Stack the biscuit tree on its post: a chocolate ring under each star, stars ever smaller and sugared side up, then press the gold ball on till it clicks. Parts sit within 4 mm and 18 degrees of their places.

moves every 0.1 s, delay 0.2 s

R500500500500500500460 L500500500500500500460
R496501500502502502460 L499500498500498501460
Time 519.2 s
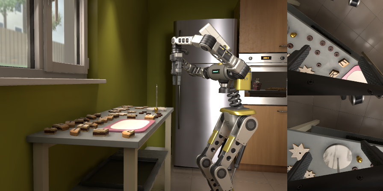C503 R564508827500600500522500402110e608478879 L554486738500600500521500402110e594441679

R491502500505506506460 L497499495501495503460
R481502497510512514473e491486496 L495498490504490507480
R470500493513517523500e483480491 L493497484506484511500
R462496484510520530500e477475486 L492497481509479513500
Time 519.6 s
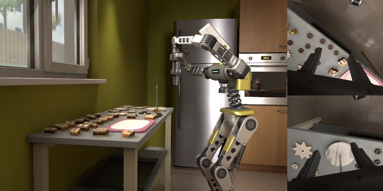C503 R562509827494600505515506401054e607476879 L553485736497600501527502404050e595441678

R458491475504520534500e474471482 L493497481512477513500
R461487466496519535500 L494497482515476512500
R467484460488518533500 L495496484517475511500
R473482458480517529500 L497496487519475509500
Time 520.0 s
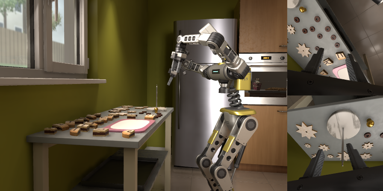C503 R545507819457587524480517404050e598465874 L550484729476596512553523418050e602440665

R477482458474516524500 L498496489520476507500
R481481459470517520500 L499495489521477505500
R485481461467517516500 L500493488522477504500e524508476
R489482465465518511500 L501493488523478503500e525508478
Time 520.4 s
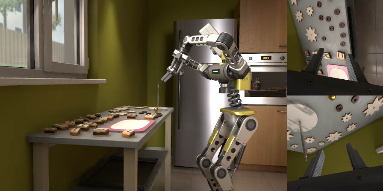C503 R534499801430570516456476413050e588456864 L548483723457587526572550452050e612443651

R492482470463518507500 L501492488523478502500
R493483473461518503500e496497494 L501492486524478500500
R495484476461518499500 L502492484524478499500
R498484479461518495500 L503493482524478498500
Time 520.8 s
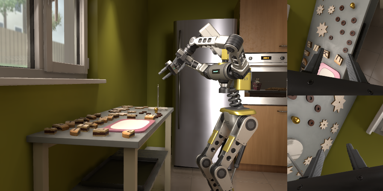C503 R529492787422563501444432453050e582453858 L549479718444574537579562498050e622447641

R500486482460517491500 L503493481523479497500
R502488484460515487500 L503494479523479495500
R505488486461513485500e507510512 L503494477523479494500
R508486488461511483500e511512516 L504495476524480493500
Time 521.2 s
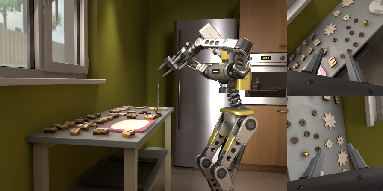C503 R528485778426566483432427513050e581454858 L550476710433562541574551543050e632454634

R511484490461507481500e514517519 L505495475523480493500
R511484494463504482500 L505496475522481492500
R511483498467501485500 L505497477520484492500
R509485501474500489500 L505498482515488493500
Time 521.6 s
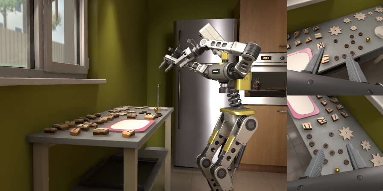C503 R532479773440565454423468555050e585459864 L552474699427555540559523577050e642460629

R505489502483499494500 L504499488510492495500
R503494502491499497500 L501499494505495498500
hold
R500500500 L500500500500500500500
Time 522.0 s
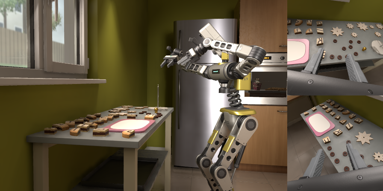C503 R535473773448553433421499561050e592468871 L553473692425553539547501588050e648465627

hold
hold
B500500497
B500500490
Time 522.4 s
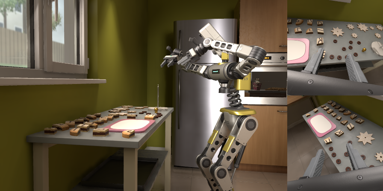C503 R536473773448553433421500561050e593468872 L553473692425553539546500589050e648465627

B500500481
B500500471
R500500501 B500500461
L499500501 B500500452
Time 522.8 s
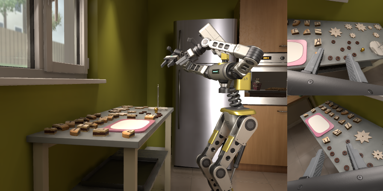C503 R536473778446553435423500564050e596468873 L551473696426553542550500587050e645465627

B500500445
R500500501 L500500501 B500500438
R500500501500501500500 B500500432
B500500427
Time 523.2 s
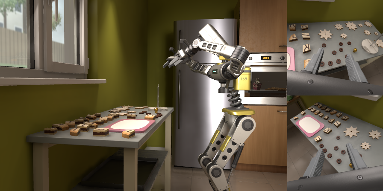C503 R541473795437553444434500575050e613469880 L543473712434553553562500578050e627465630

R501500500 B500500423
B500500420
B500500419
B500500419
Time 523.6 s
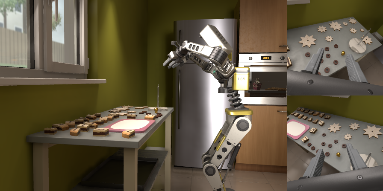C503 R553473820425553460453500588050e641469886 L536473738447553566578500562050e600465638

B500500420
B500500422
B500500425
B500500430
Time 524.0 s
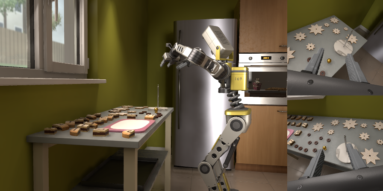C503 R571473842418553479475500597050e672469885 L535473767465553577591500542050e573465655

B500500436
B500500442
R499500500 B500500449
B500500458
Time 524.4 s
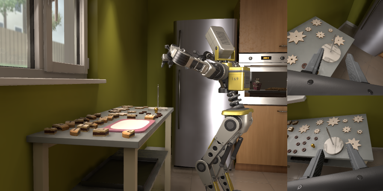C503 R590473857415553496496500600050e699469878 L539473791481553583598500522050e553465674

B500500467
R499500499 B500500476
L499500499 B500500486
R499500499500499500500 B502500497
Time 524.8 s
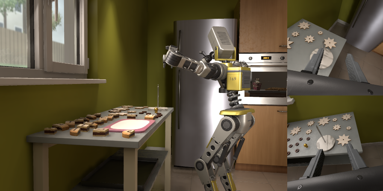C503 R602473864415553507508500600050e715469871 L544473804491553584599500510050e543465688

B510500511
B524501526
L498501500 B539501541
R496502501 B551502552
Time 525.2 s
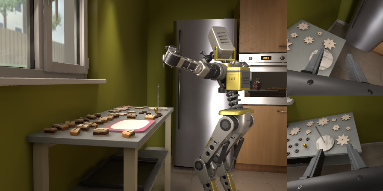C503 R600473865415553505506500600050e715468871 L542473805490553584599501511050e541465690

B557503560
B559504562
B556503559
B549502551
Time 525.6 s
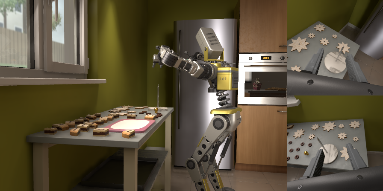C503 R566473869416553492490500600050e682468892 L519473801477553582596500527050e537466688

B537501540
B523501526
R503498500 B509501510
L502499500
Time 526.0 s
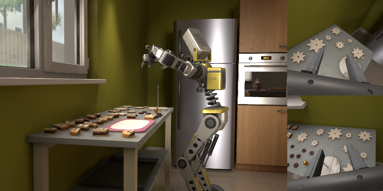C503 R535473869418553480476500597050e644468909 L499473794466553578592500540050e533466684

hold
hold
hold
hold
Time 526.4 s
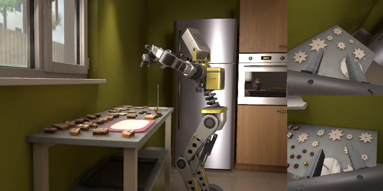C503 R535473869418553479476500597050e640468910 L498473793465553577591500541050e532466684

hold
B500500501
B500500509
B500500522
L500500499 B500500537
R499500499 B500500550
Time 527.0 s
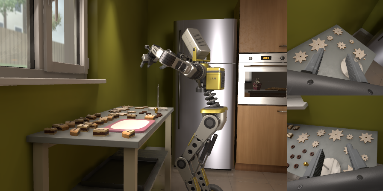C503 R534473868418553478475500597050e639468911 L498473792464553577591500542050e533466683

L500500499 B500500561
L500500499 B499500568
B499500572
R500500499 B500500573
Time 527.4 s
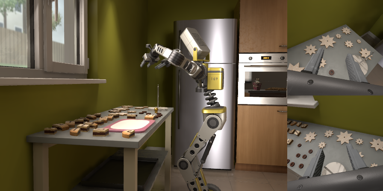C503 R522473855422553467461500592050e621468912 L498473776454553571584500554050e548466672

L500500500 B500500571
B500500565
B500500556
B500500544
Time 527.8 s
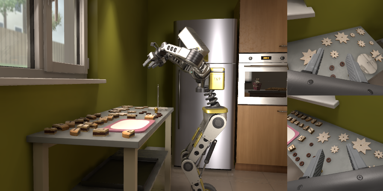C503 R509473833431553451442500582050e592468910 L502473750440553560570500571050e574466660

R500500502 B500500530
L499500501 B500500516
L499500502
R500500501
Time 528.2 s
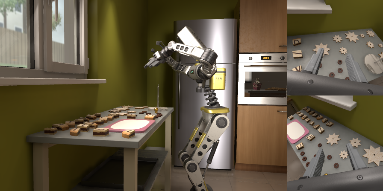C503 R503473818438553442432500573050e575468906 L508473734432553551560500580050e591466655

hold
hold
hold
R500503500 L500503500
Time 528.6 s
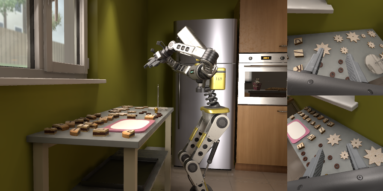C503 R503473817439553441431500572050e574468906 L508473734432553550559500580050e592466655

R500509500e500509500 L500509500e500509500
R500518500e500518500 L500518500e500518500
R500524500e500523500 L500524500e500523500
R500525500e501523500 L500524500e500523500
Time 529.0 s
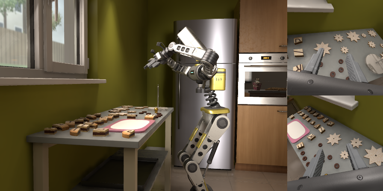C503 R503476817439553441431500572050e574470906 L508476734432553550559500581050e592467655

R500524500e500522500 L500523500e500522500
R500521500e500521500 L500522500e500521500
R500516500e499519499 L500517500e500519501
R500509500e499513499 L500508500e499512501
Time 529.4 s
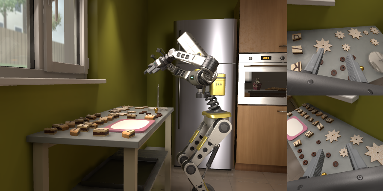C503 R503486817439553441431500572050e575480906 L508486734432553550559500581050e592477655

R500502500
hold
L500501500
hold
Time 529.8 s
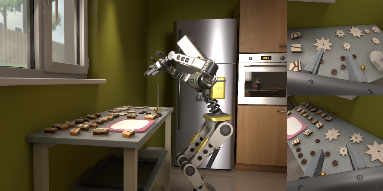C503 R503490817439553441431500572050e574485905 L508489734432553550559500580050e592482655

L500501500500500500497
L498506500
L494514501500499499500
L488527501499497498500
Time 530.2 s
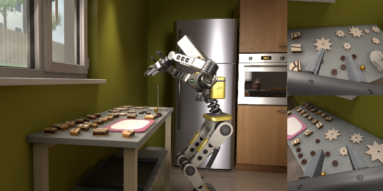C503 R503490817439553441431500572050e574485905 L508490734432553550559500580047e592482655

L484539502498496498500
L481547503498496497500
L479549503499496497500
L479550502499496497500e479501507
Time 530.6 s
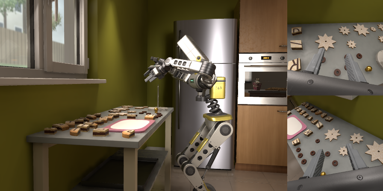C503 R503490817439553441431500572050e574485905 L503503735431556546556500583047e589483656

L480550502498496497500
L479549502498496498500
L479549502498496497500
L480548502498495497500
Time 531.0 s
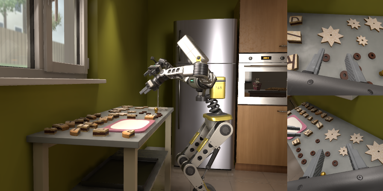C503 R503490817439553441431500572050e574485905 L493525736431560541551500586047e580484659

L481546502498495498500e474515512
L485536502499497498500e480510511
L490524501499498499500
L495512500
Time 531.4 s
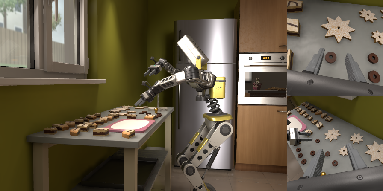C503 R503490817439553441431500572050e574485906 L485545737431564535545500589047e568490663

hold
L500500500
hold
L500501500
L498504501
L496509502
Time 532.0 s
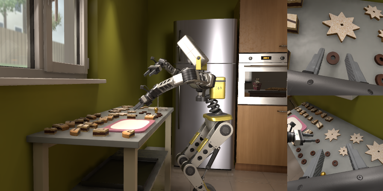C503 R503490817439553441431500572050e574485905 L483550737431564534544500590047e565493666

L494518504501500499500
L492526504501500499497
L494524503500500500500
L497517502500500501497
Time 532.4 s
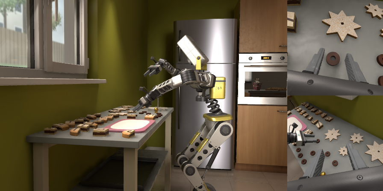C503 R503490817439553441431500572050e574485905 L481554738432564534544500590047e563495667

L500509500
L500504500500500500497
hold
L501504501500500499497
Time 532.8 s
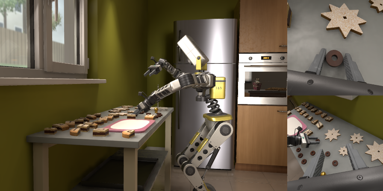C503 R503489817439553441431500572050e574485905 L480561739431564534544500590041e561500668

hold
L501504501500500499497
hold
R499499504 L501496501e498493500
R498498509500499500500 L501487502500501500497
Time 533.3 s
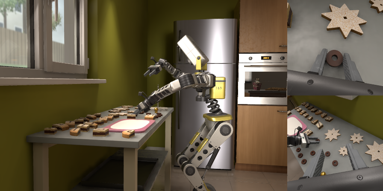C503 R503490817439553441431500572050e574485905 L480561739431563534544500590036e561500668

R496496519500497500500 L504472510500503501500
R495493528500496500500 L511465520500505500500
R494491533500496500500 L517465532500507500500e497477504
R494491534500496500500 L521471539500510499500e492479510
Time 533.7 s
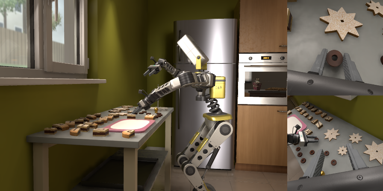C503 R502489821440553440430500571050e577486907 L481555740431563535546500589036e561497668

R495493527500497500500 L522475542500511499500e490482512
R497496517500498500500 L522475543500511500500e489482514
R498499508 L523474543500511500500
L523474543500511500500
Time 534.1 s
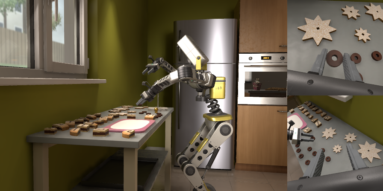C503 R500485835443553437426500567050e581490908 L489542756437564544557500582036e558488671

L523475543500511500500
L522475543500511500500e488480522
L522475543500511500500e489478524
L523475543500511500500e490479526
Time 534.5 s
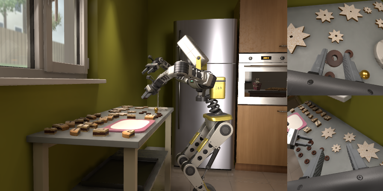C503 R499485837444553436425500566050e581490909 L499531775445564554570500572036e553481679

L523475543500510500500e490481527
R500499500 L522474543500510500500e491482528
L522474543501511500500e493483529
L523475543501511499500
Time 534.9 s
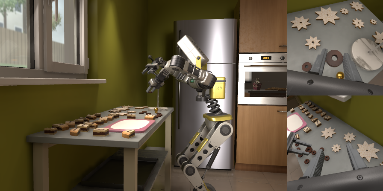C503 R499485837444553436425500566050e581490909 L509520793454564561580500560036e549471690

L522475541500511500500
L521476539500510500500
L517482531500508500500
L511488521500506500500
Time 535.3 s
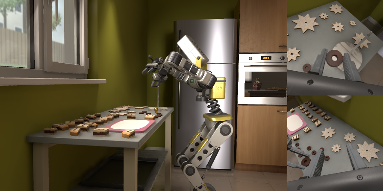C503 R499485837444553436425500566050e581490909 L519509812465564568589500546036e546465703

L505493511
hold
hold
hold
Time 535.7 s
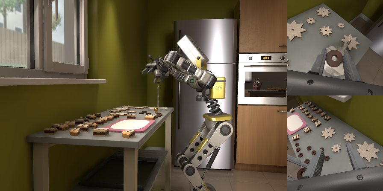C503 R499485837444553436425500566050e581490909 L524503821471565571592500538036e544463711

L501500508
L502500519
L503500534e498494533
L504500542e499494542
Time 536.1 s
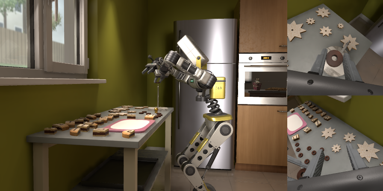C503 R499485836444553436425500566050e581490909 L524503823471564571592500538036e544463712

L504503537501500501500
L503505525
L501508512
L500511504
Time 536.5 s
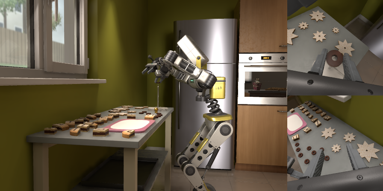C503 R499485837444553436425500566050e581490909 L526504838471564571592500538036e544461727

L500513500
L500513499
L500513499
L500515500
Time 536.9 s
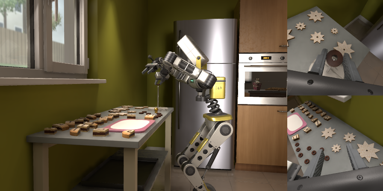C503 R499485837444553436425500566050e581490909 L526508841471564571592500538036e543463731

L500524500
L500534500500500500497
L500543501e492518508
L500547500
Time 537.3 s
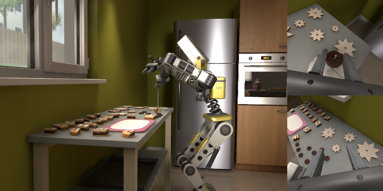C503 R499484837444553436425500566050e581490909 L526515841470563571592500538034e541465731

L500549500
L500549500499500499497
L500548500e491537505
L500545500500500500500e493537503
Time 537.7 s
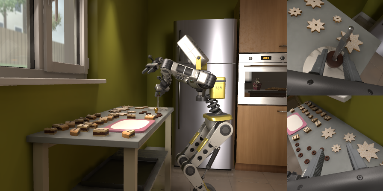C503 R499485837444553436425500566050e581490909 L526535841471564571593500538034e537477734

L500534500e496529502
L500522500500500500513e498520501
L500510500e499510500
L500503500e500502501
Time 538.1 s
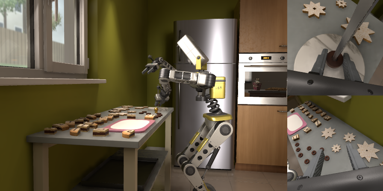C503 R499485837444553436425500566050e582490909 L526553841471564571593500538034e534492736

Le500501500
hold
hold
hold
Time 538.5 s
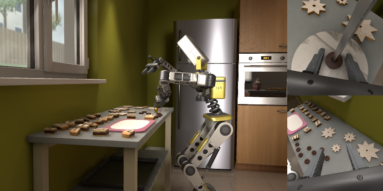C503 R499485837444553436425500566050e582490909 L526555841471564571593500538047e534494736

R496507501501502500528 L502497494500499500500
R490515502501504500500 L505491486
R483527503500507500500 L507483474501496500500e499490475
R477537504500510499500 L508480463500492500500e500488468
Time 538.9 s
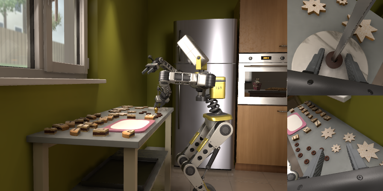C503 R499486837443553437426500567052e582490909 L527555841470564571592500538047e534494735

R473543505501511499500 L505483462500487500500e501492472
R472545506501512499500 L500488465500483500500e501496479
R472545506501512499500 L498491468500482499500e502498487
R472544506501512500500 L498492469499482499500e501497488
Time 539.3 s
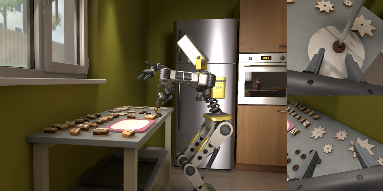C503 R490500838436554446435500576078e580492909 L529548827462563568587500548047e533491723

R471545506500512500500 L497492469499481500500e501497492
R472545506500512499500 L497492469500481500500e502496495
R472545506501512499500 L497493469500482500500
R472544506501512499500 L497493469500482500500
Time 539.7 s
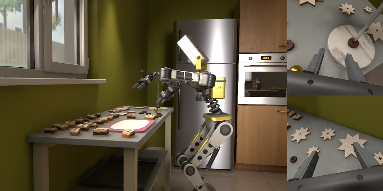C503 R477520841428555458450500586078e575494907 L528544813446563555571500570047e534490718

R473543506500512499500 L498494469500481500500
R474540506500511499500e476509487 L498495469499481500500e500497498
R480530504500509500500e481507489 L498497469499482500500e501496499
R488519503500506500500 L498497470500482500500e501496499
